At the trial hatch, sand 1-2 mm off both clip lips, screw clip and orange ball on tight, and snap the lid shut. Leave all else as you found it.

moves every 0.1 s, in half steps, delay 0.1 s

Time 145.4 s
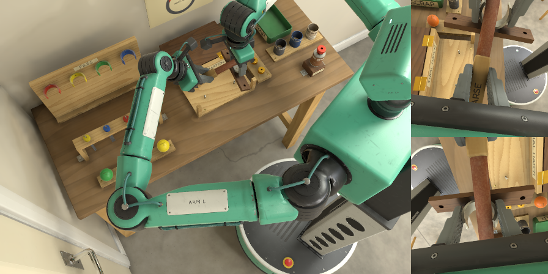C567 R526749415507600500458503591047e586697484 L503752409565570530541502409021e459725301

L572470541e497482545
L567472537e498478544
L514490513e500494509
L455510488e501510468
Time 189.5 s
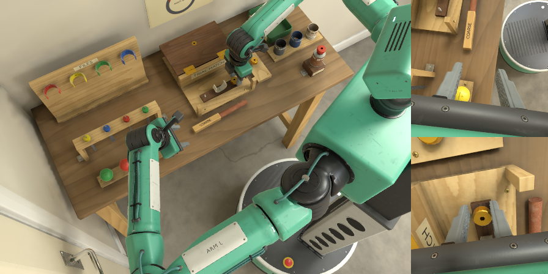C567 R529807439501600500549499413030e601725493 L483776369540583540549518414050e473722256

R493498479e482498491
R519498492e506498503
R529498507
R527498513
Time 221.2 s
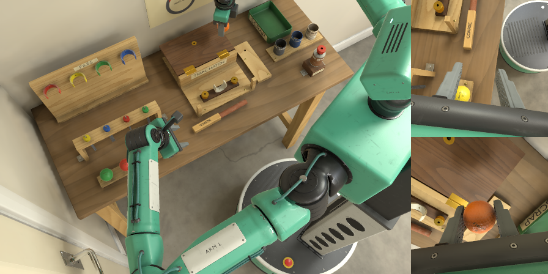C567 R515777474501600500527500596041e605710496 L482777369540583540549518414050e473723256

R411496495
R424514497
R447528499
R475532500
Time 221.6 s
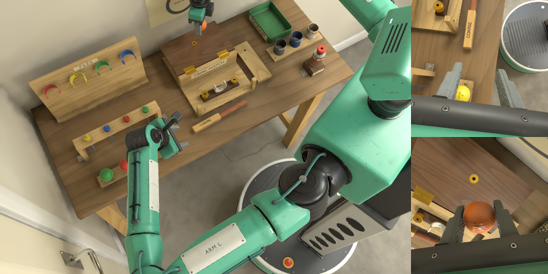C567 R494776473501600500527500596041e585712485 L482777369540583540549518414050e473723256

R494526501
R500512500
hold
hold
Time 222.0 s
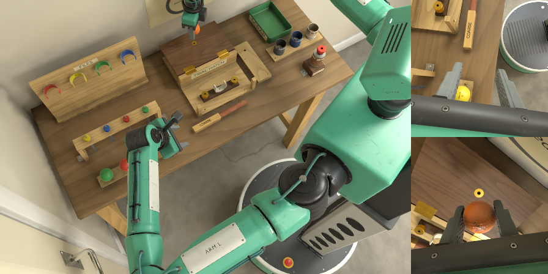C567 R492781473500600500527500596041e584714485 L482777369540583540549518414050e473723256

hold
R504518500
R504538500
R503546501
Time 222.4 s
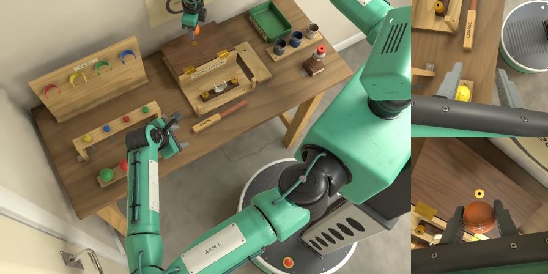C567 R492782472500600500527500596041e584715485 L482777369540583540549518414050e473723256

R501536502
R504524500
R504516500
R504512500
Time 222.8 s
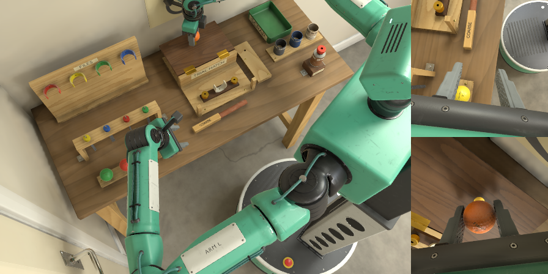C567 R492791473500600500527500596041e583719484 L482777369540583540549518414050e473723256

R502510499
hold
R503500501
hold
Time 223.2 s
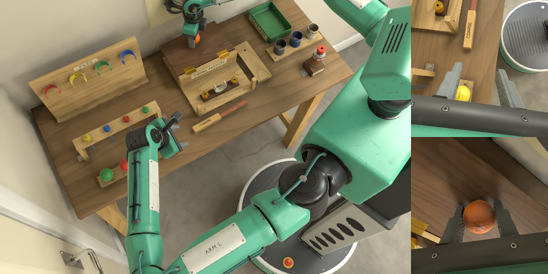C567 R491793472500600500527500596041e583720484 L482777369540583540549518414050e473723256

hold
R504500500
R504504500500506500500
R504504500502542499500
R504504500502580499500
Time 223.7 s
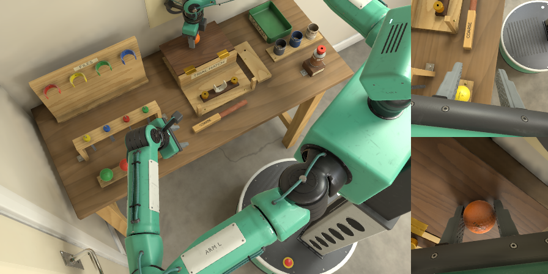C567 R491793472500600500529500596041e583721484 L482777369540583540549518414050e473723256

R504504500502600499500
R504504500502602499500e495496496
R504504500502602499500
R504504500502596499500
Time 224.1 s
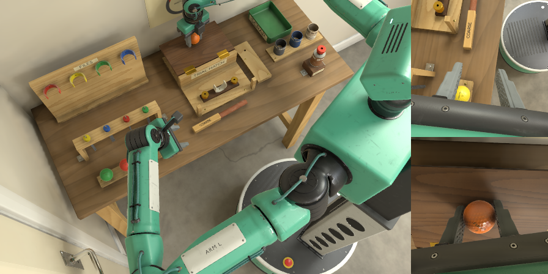C567 R491793472500600500581500559041e583720484 L482777369540583540549518414050e473723256

R504504500502564499500
hold
hold
hold
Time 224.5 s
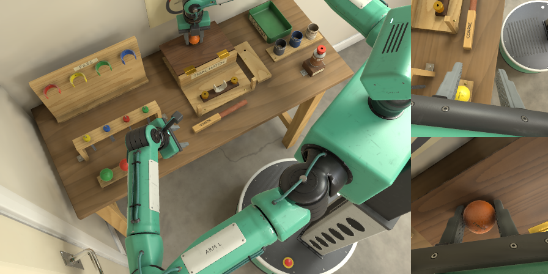C567 R492793473500600500599500517041e583720484 L482777369540583540549518414050e473723256

R504504500499502498510
R506506503499502498505
R507502517500500500500
R507498526
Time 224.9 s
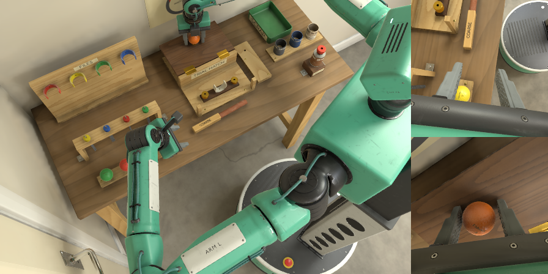C567 R492794473500600500599500516048e583720484 L482777369540583540549518414050e473723256

R497496520
R490498503
R496498471
R507498449
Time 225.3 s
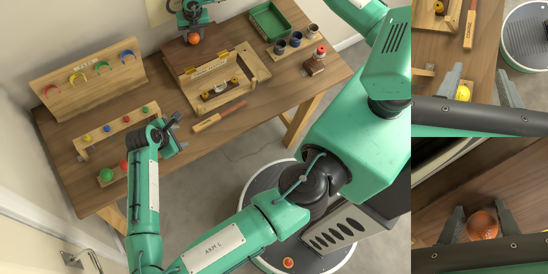C567 R491794476500600500599500516046e582720483 L482777369540583540549518414050e473723256

R516498458
R520498487
R513498529500496500500
R500498555500492500500
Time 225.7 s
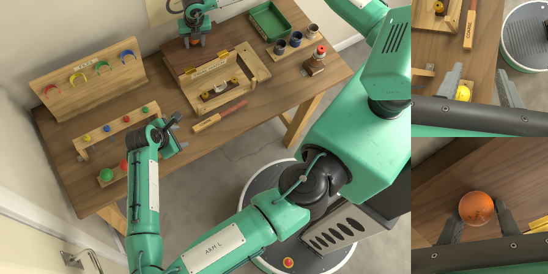C567 R493794469500600500599500516047e584720484 L482777369540583540549518414050e473723256

R489498544500490500500
R488498511500490500500
R497498472500490500500
R511498449500490500500
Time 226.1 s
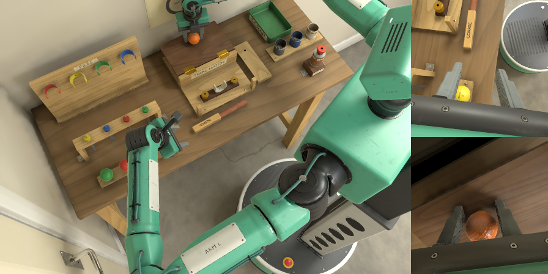C567 R491794476500600500597500523046e582721483 L482777369540583540549518414050e473723256

R522498461500490500500
R523498492500490500500
R508498532500490500500
R491498552500488500500
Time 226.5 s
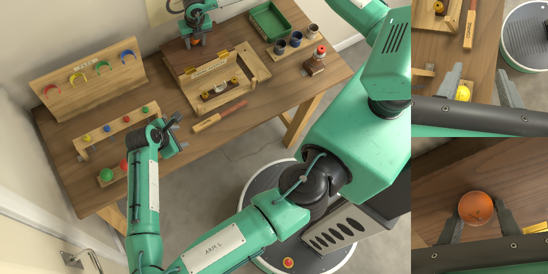C567 R493794469500600500595500531047e584720484 L482777369540583540549518414050e473723256

R483498541500490500500
R486498507500490500500
R501498472500490500500
R519498451500490500500
